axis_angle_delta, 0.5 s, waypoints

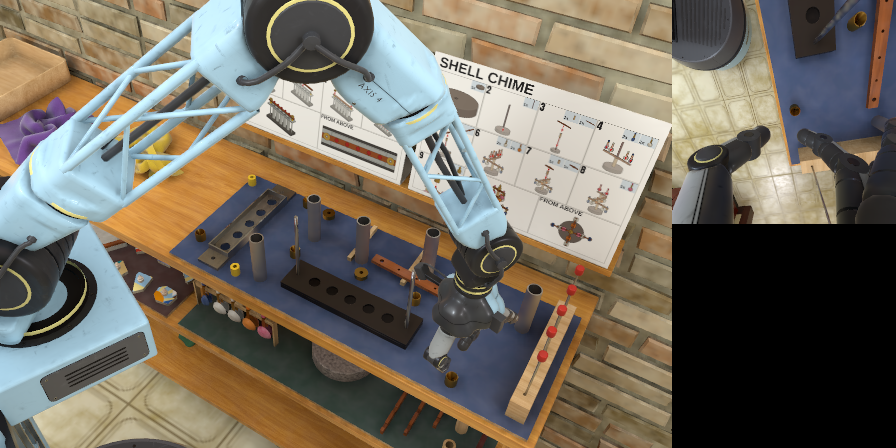R 629 -287 141, -1 2 -100, 99 17 -1, 35, tips 0 -31 176, 30 125 156, 0 28 178, -30 125 156. Camera 79 -702 1078, 42 58 -70, 82 -57 1

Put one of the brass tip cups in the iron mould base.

position: 2.3 0.9 -9.7; rotation: -0.07 -0.07 -1.00 10.3; gripper: 3.5; thumb: 0.0 0.0 0.0; index: 0.0 0.0 0.0; middle: 0.0 0.0 0.1; ring: 0.0 0.0 0.0
